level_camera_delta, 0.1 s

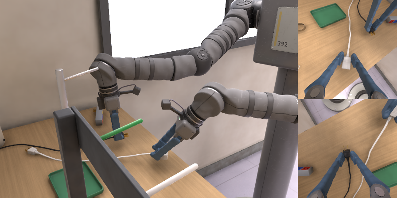R -120 525 831, 11 99 -1, 27 -4 -96, 20. L 20 522 720, -61 78 10, 15 0 99, 24. Camera 575, -1 42 91, 100 1 0

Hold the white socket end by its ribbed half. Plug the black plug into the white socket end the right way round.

R502495498496493499481 L499496498504497501476
